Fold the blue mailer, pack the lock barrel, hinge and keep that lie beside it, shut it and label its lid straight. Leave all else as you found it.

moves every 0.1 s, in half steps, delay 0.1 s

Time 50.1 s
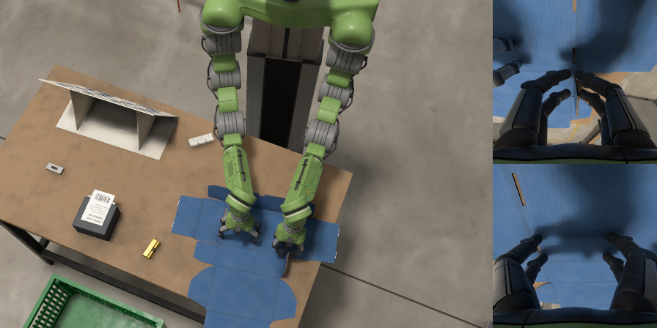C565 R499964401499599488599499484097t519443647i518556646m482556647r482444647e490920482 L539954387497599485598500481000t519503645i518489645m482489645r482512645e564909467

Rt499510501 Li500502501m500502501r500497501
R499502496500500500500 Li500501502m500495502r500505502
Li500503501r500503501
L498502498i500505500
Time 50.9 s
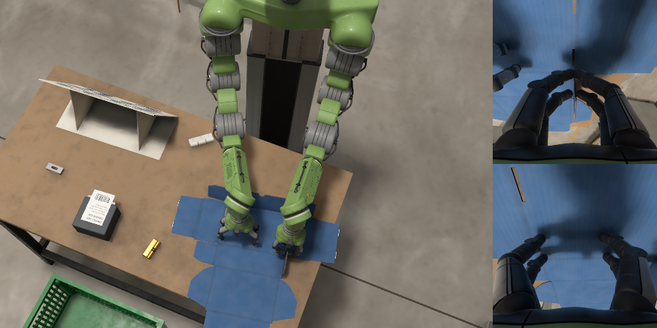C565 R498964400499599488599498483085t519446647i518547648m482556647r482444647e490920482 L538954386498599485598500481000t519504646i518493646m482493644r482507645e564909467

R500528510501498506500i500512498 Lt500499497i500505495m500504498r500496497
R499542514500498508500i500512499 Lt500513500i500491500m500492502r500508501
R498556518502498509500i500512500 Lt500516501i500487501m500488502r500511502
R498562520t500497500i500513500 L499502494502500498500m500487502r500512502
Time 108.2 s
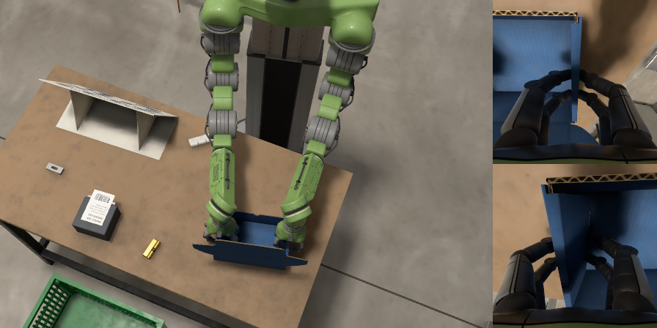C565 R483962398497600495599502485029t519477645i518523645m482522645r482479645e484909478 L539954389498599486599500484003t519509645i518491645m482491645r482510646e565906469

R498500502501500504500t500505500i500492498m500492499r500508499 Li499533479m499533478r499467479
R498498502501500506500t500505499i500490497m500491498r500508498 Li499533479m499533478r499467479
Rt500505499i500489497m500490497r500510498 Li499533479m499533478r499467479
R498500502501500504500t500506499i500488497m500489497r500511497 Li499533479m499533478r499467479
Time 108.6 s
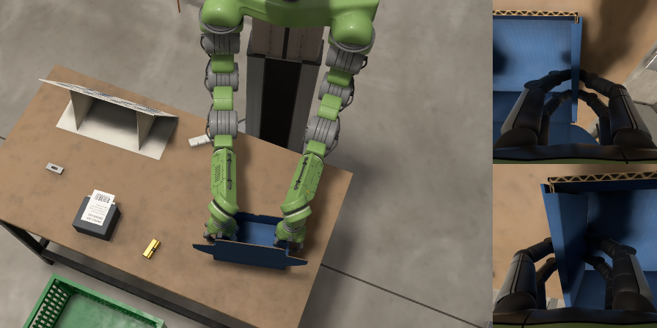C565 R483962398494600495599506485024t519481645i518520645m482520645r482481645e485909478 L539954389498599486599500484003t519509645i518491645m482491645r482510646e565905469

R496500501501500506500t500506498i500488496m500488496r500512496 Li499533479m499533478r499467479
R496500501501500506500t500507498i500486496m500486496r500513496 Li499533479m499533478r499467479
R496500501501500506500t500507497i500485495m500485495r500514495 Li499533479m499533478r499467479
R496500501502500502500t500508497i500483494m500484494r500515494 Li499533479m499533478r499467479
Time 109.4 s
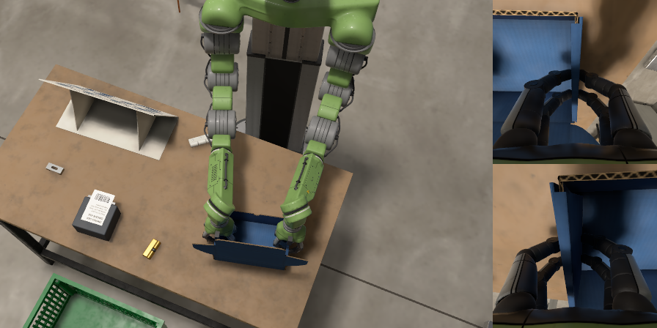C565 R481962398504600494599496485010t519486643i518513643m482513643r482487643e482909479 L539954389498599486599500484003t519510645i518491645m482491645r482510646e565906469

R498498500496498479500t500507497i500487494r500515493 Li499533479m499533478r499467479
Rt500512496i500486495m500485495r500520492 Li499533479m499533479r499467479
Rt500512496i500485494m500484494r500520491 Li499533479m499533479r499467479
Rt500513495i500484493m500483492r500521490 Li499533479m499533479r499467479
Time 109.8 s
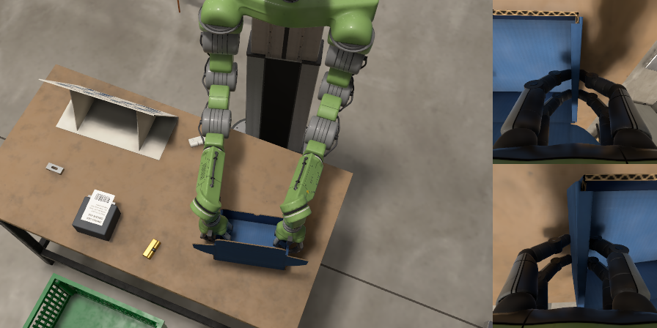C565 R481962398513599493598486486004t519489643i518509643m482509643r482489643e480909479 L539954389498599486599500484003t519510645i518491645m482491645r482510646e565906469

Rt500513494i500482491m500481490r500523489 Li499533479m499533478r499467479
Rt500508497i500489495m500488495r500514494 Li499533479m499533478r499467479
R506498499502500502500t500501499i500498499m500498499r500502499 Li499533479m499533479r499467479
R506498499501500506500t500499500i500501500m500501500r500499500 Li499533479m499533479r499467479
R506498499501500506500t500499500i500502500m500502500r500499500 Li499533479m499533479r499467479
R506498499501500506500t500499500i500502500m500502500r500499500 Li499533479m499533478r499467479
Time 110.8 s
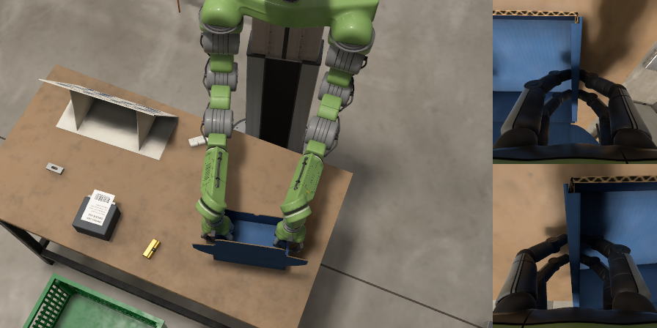C565 R482960398507600493599492486017t519482644i518515644m482516644r482482644e481907479 L539954389498599486599500484003t519509645i518491645m482491645r482510646e565905469

R500408502501500496500t500496502m500506502r500495502 Li499533479m499533478r499467479
R502420502502500490500t500502501i500499501m500499501r500502501 Li499533479m499533478r499467479
R511446504504500478500 Li499533479m499533479r499467479
R522474504504500468500t500504500r500504500 Li499533479m499533479r499467479
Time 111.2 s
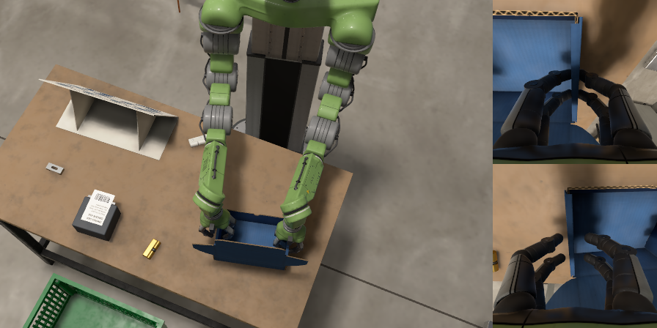C565 R482943398512599493598487486028t519477646i518522646m482521646r482477646e480898477 L539954389498599486599500484003t519509645i518491645m482491645r482510646e565905469

R524488503501500464500t500505499i500494499m500494499r500506499 Li499533479m499533478r499467479
R522494502497498463500t500501500i500500501m500500501r500500501 Li499533479m499533478r499467479
R516498501495498462500t500503499i500495499m500495499r500504499 Li499533479m499533479r499467479
R509504498495500462500t500499501i500502501m500502501r500499501 Li499533479m499533479r499467479
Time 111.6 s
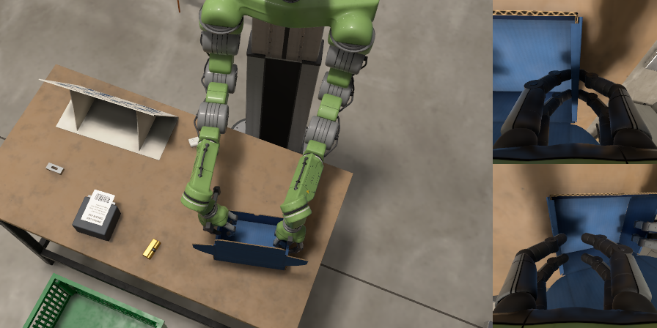C565 R488940399536593494592463486021t519481646i518518646m482518646r482481646e475897478 L539954389498599486599500484003t519509645i518491645m482491645r482510646e565906469

R501510494495500462500m500502500e470520498 Lt501478488i499533479m499533479r499467479e500504500
R497516495494500468500t500499501 Li499533479m499533478r499467479
R496524497 Li499533479m499533479r499467479
R500528500499500494500 Li499533479m499533479r499467479
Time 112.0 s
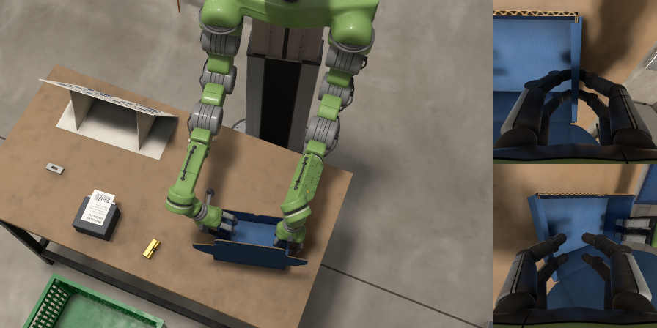C565 R488942398557582491581442488022t519480647i518519647m482519646r482481647e471901478 L539954389498599486599500484003t519509645i518491645m482491645r482510646e565905469

R502532502r500499500 Li499533479m499533479r499467479
R502536502r500495501 Li499533479m499533479r499467479
R504534503r500492502 Li499533479m499533479r499467479
R505522503t500495501r500488504 L499512504t500486494i499521489m499521489r499478489
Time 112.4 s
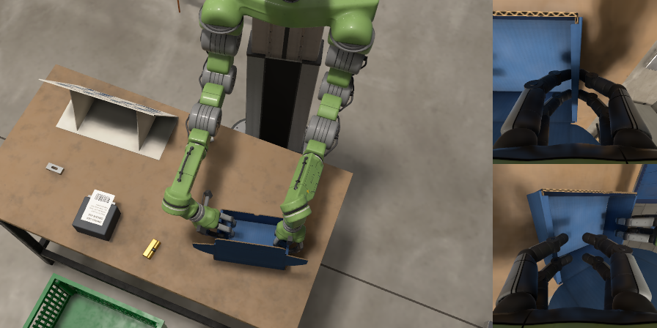C565 R487945398557581490581442488018t519485645i518519647m482520646r482490643e470902478 L539954389498599486599500484003t519509645i518491645m482491645r482510646e565905469

R508498502r500485505 L499508504t500498499i500504499m500504499r500496499
R507476504504500503500t500493502r500483505 L501504504t500501500i500499500m500499500r500501500
R505462507500500518500r500485504 L501500504t500501500i500499500m500499500r500501500
R500458510497500526500t499500500r500492501 L503488505500500502500t500501500i500499500m500498500r500501500
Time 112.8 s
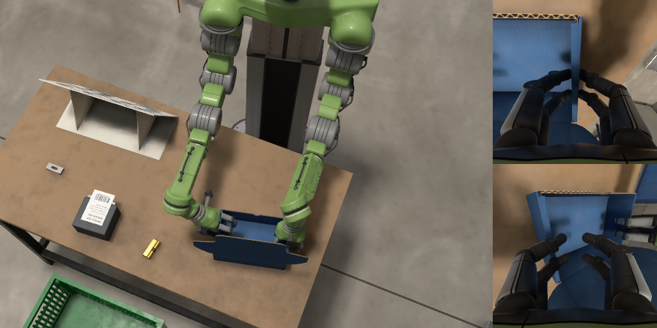C565 R488942398555583491582444487024t519479647i518519647m482520646r482478648e472900479 L539954389498599486599500484007t519511646i518489646m482489646r482512646e565905469

R500472510498500518500t500502500r500503499 L505460507496500507500t500502500i500498500m500498500r500502500
Rr500506498 L507440507493502513500t500508500i500492500m500492500r500508500
R501498504t500501500r500506499 L507432506492502517500t500509500i500491500m500492500r500508500
L507446506493502513500t499506500i500493500
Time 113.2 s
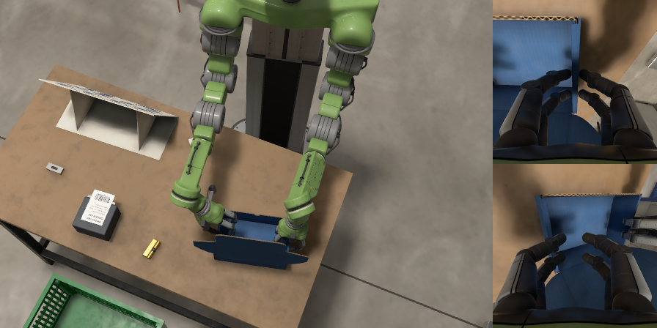C565 R488938399546588490588453488023t519480647i518519647m482520646r482478647e474899480 L539946389492598483598505483017t519517646i518484646m482484646r482517646e568903471

L504468503496502507500
hold
hold
hold
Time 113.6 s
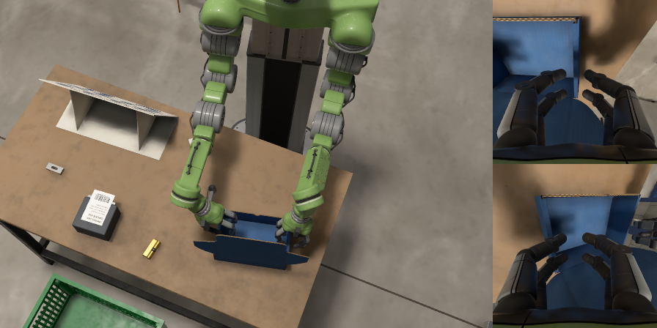C565 R488938399546588490588453488022t518481647i518519647m482520646r482480647e474899480 L540940389487597481598510482026t518521646i518479646m482480646r482521646e569902472

L502498502
hold
R501498504 L503496505
hold
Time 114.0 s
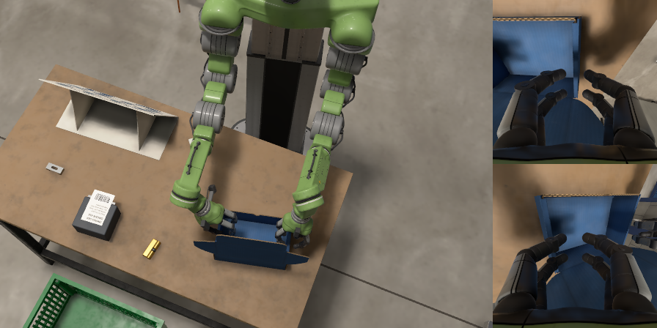C565 R488938399546588490588453488022t518481647i518519647m482520646r482480647e474899480 L540940390487597481598510482026t518521646i518479646m482480646r482521646e569902472

L504498503
hold
hold
hold
R513500517496500511500 L518498532498500502500
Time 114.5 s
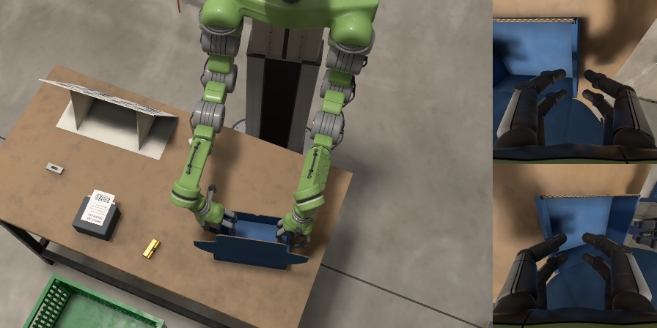C565 R488938399546588490588453488022t518481647i518519647m482520646r482480647e474899480 L540940390487597481598510482026t518521646i518479646m482480646r482521646e569902472

R523498529491502523500 L537498561494500501500
R531496539488504528500 L547498579494500501500
R530494541488504528500 L544498574494500501500
R529500539490504529500 L529500547
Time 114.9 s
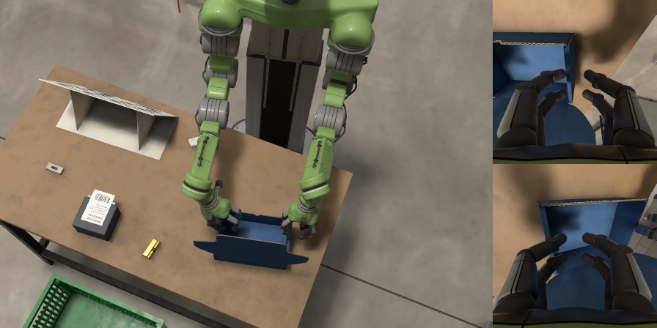C565 R492938404532593483593466489022t518481647i518519647m482520646r482480647e480904489 L547940401486596477598510482026t518521646i518479646m482480646r482521646e574907487

R526502532490504529500 L511502517500500500500
R525502529490504529500
R523500529490504527500
R516498522494504517500
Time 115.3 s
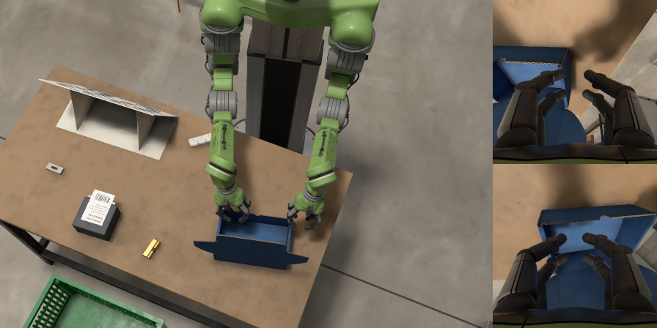C565 R496938411512596475598485488022t518481647i518519647m482520646r482480647e486909498 L549940404486596477598510482026t518521646i518479646m482480646r482521646e575908489

R508498512498502508500
hold
hold
hold
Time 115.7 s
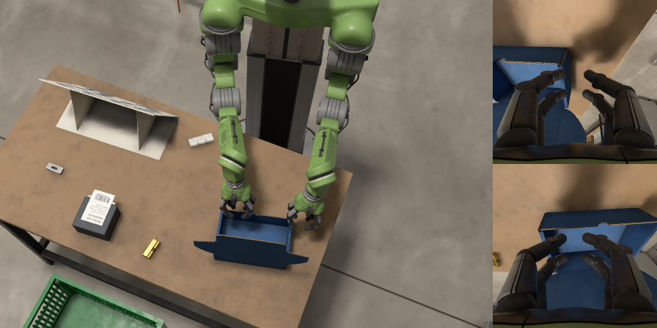C565 R498938413506596473599490487022t518481647i518519647m482520646r482480647e487909500 L549940405486596477598510482026t518521646i518479646m482480646r482521646e575908489

hold
R500498502 L500500502
R498498502 L498500502
hold
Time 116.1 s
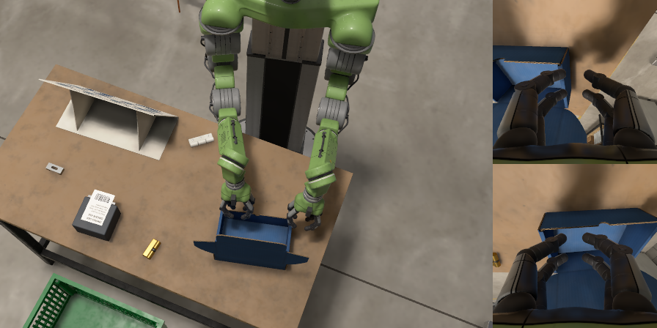C565 R497938412506596473599490487022t518481647i518519647m482520646r482480647e487909499 L549940404486596477598510482026t518521646i518479646m482480646r482521646e575908489

L500500502
hold
hold
B504500500
B514498501
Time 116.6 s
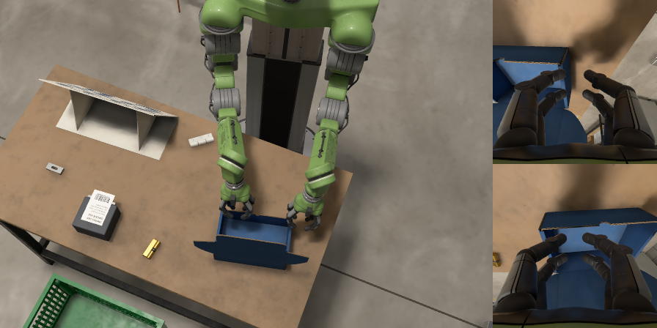C565 R497938412506596473599490487022t518481647i518519647m482520646r482480647e487909499 L549940404486596477598510482026t518521646i518479646m482480646r482521646e575908489

B526497502
B533496503
B531497502
B520498501
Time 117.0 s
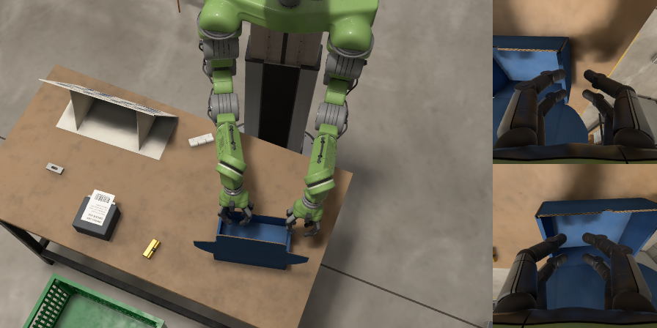C565 R495938402506596473599490488022t518481647i518519647m482520646r482480647e484909487 L547940395486596476598510482026t518521646i518479646m482480646r482521646e572908477

hold
hold
R506488520
hold
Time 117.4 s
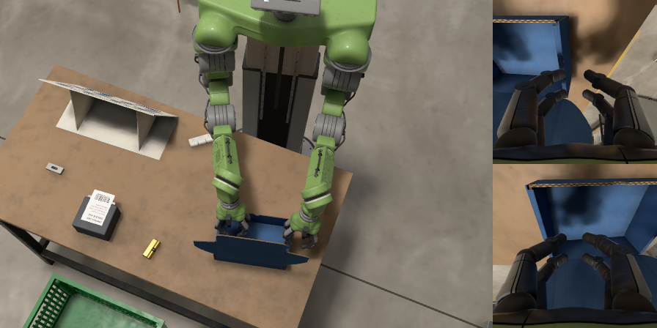C565 R495938399506596473599490488022t518481647i518519647m482520646r482480647e484909486 L546940391486596477598510483026t518521646i518479646m482480646r482521646e572908477

hold
hold
hold
hold
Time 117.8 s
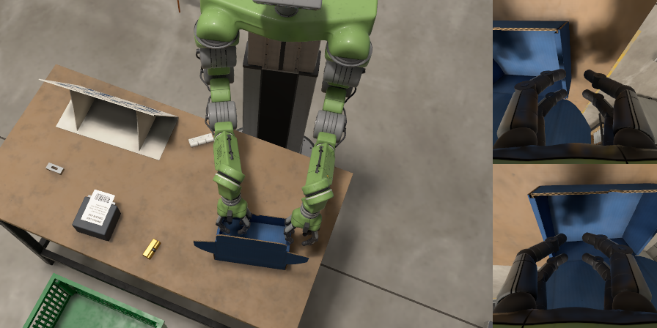C565 R495939398506596474599490488022t518481647i518519647m482520646r482480647e484909485 L546941391486596477598510483026t518521646i518479646m482480646r482521646e572908476

hold
hold
R454498513502500502500t500498500i500502500m500502500r500498500e501498496 L542492504502500502500e513510497
R409502518505502505500t500492500i500508500m500508500r500492500 L583486503501502504500
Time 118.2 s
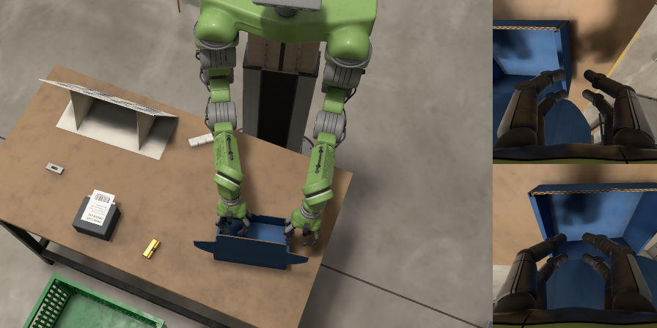C565 R494938399506596473599490488023t518481647i518519647m482520646r482480647e483909486 L547940392486596477598510482026t518521646i518479646m482480646r482521646e572908476

R385502526505502507500t500487500i500513500m500513500r500487500 L607482503503502505500
R386498528504502509500t500489500i500512500 L599480506501502504500
R386500528506504509500m500507500 L564488507
R385500522506506509500
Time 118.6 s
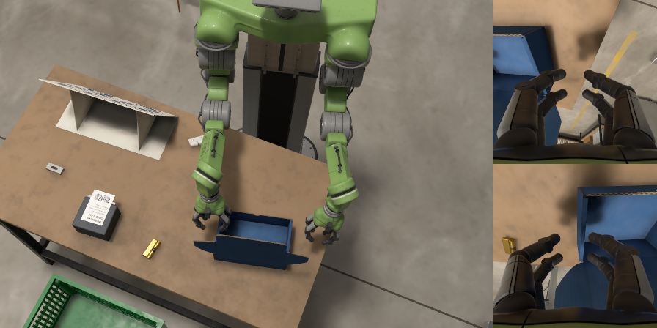C565 R471938404501597477599495486047t518468647i518532647m482531647r482468647e477909488 L567937392482596478597514481026t518521646i518479646m482480646r482521646e578908477

R385500503507512506500 L502498502
R387502481507520504500
R392502460505528503500
R397504446505534503500
